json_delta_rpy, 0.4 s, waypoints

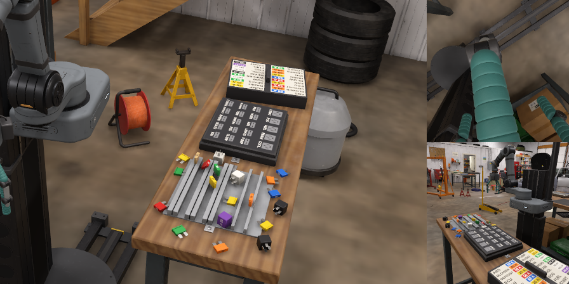R 29 -416 140, 0 0 -100, 0 -100 0, 128. Base. Camera 499 -1274 927, -1 83 -55, 99 8 11

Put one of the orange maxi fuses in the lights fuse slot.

{"arm": {"position": {"x": 0.1, "y": 0.1, "z": -30.1}}, "base": {"forward": -0.1, "left": -0.2, "turn_left": 0.0}}
